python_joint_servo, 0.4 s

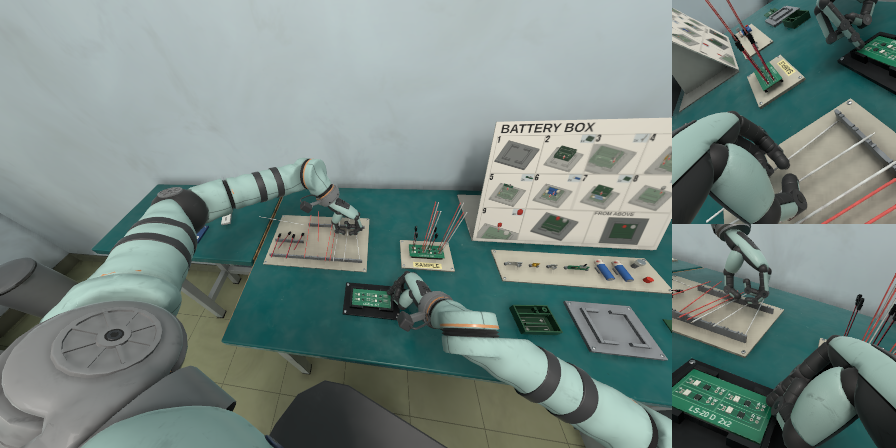R joints 50 32 -63 119 36 -70 105, 403 74 25, -9 54 -84, 96 27 7, 0, tips 18 37 68, 15 40 104, 5 37 63. L joints 59 64 -55 84 -88 73 117, 514 242 28, -26 -6 -96, -39 92 5, 1, tips 15 -29 90, 15 -49 92, 5 -37 63. Torso joints 195. Base. Head 29 39. Camera 165 42 532, 55 37 -75, 47 -88 -9
right.servo_j([0.864, 0.550, -1.108, 2.077, 0.633, -1.218, 1.831])
right.gripper.move(0.000)
right.move_thumb(0.018, 0.037, 0.068)
right.move_index(0.015, 0.040, 0.104)
right.move_middle(0.005, 0.037, 0.063)
left.servo_j([1.025, 1.121, -0.966, 1.463, -1.544, 1.280, 2.042])
left.gripper.move(0.001)
left.move_thumb(0.015, -0.029, 0.090)
left.move_index(0.015, -0.049, 0.092)
left.move_middle(0.005, -0.037, 0.063)
torso.move(0.195)
base.move(0.000, 0.000, 0.000)
head.move(0.498, 0.681)

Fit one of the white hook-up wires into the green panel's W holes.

right.servo_j([0.867, 0.545, -1.109, 2.065, 0.631, -1.211, 1.826])
right.move_thumb(0.018, 0.038, 0.068)
right.move_index(0.015, 0.041, 0.105)
left.servo_j([1.008, 1.100, -0.973, 1.436, -1.545, 1.262, 2.022])
left.gripper.move(0.002)
left.move_index(0.015, -0.049, 0.091)
left.move_middle(0.005, -0.037, 0.062)
